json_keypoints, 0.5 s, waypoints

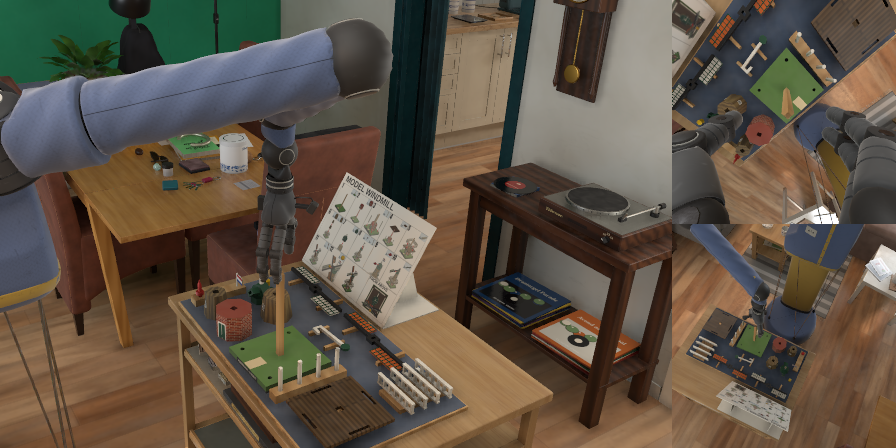R 650 -154 289, 1 0 -100, -78 -63 -1, 110, tips 0 -67 177, 15 65 178, -15 65 178. Base. Camera -174 -1420 1126, 55 71 -44, 80 -60 4
{"arm": {"points": [649.1, -154.4, 408.5, 701.0, -113.1, 289.3, 599.9, -194.6, 287.8], "thumb": [0.0, -67.2, 176.7], "index": [15.2, 65.0, 178.0], "middle": [-15.2, 65.3, 177.9]}, "base": [0.0, 0.0, 0.000]}

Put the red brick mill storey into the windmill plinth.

{"arm": {"points": [615.7, -131.1, 348.5, 692.7, -92.9, 242.4, 566.6, -117.9, 221.8], "thumb": [0.0, -67.1, 176.8], "index": [15.2, 65.4, 178.0], "middle": [-15.2, 65.7, 177.9]}, "base": [0.1, 0.1, 0.000]}
